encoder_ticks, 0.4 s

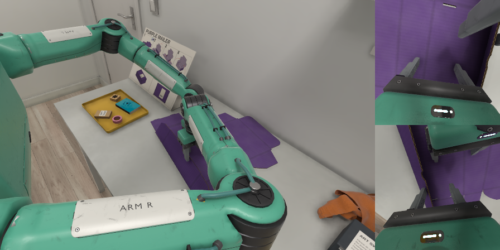R joints 82 19 -98 92 79 -79 -15, 581 -15 69, 5 0 -100, 100 -1 5, 61. L joints 87 24 -114 80 106 -48 -43, 644 57 17, 0 -35 -94, -100 1 0, 92. Torso joints 641. Base. Camera 294 -460 660, 37 66 -65, 88 -47 2
2980,2261,937,3094,2945,1146,1881,61,3035,2324,752,2962,3258,1497,1564,92,641,0,0,2048

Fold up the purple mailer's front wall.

2975,2255,936,3069,2940,1154,1866,60,3025,2320,747,2954,3253,1500,1559,92,640,0,0,2048
